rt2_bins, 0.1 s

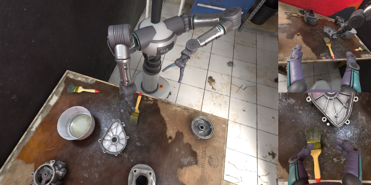R 327 -344 75, 26 -23 -94, -65 -76 1, 44, tips 0 -27 96, 8 27 97, -8 28 97. L 293 -69 198, 40 -82 -40, -81 -52 26, 83, tips 0 50 96, 8 -49 97, -8 -49 97. Camera 556 -371 796, -38 17 -91, 44 90 -1

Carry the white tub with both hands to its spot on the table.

0 122 110 136 127 128 127 159 128 128 128 128 128 128 128 128 128 128 128 128 128 128 128 0 128 128 128 128 128 128 128 128 128
